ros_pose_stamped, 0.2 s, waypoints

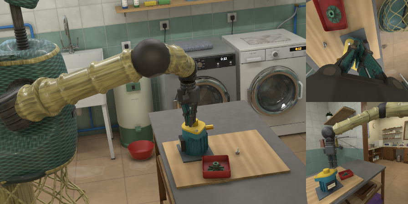R 660 96 191, 0 0 -100, -90 44 0, 3. Camera 629 -1586 934, -7 93 -36, 100 4 -9
pose: {position: {x: 0.6596, y: 0.0963, z: 0.1912}, orientation: {x: -0.528, y: 0.849, z: 0.000, w: 0.001}}
gripper: {position: 0.0033}

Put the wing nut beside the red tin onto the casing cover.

pose: {position: {x: 0.6667, y: 0.0923, z: 0.1910}, orientation: {x: -0.527, y: 0.850, z: 0.000, w: 0.001}}
gripper: {position: 0.0000}
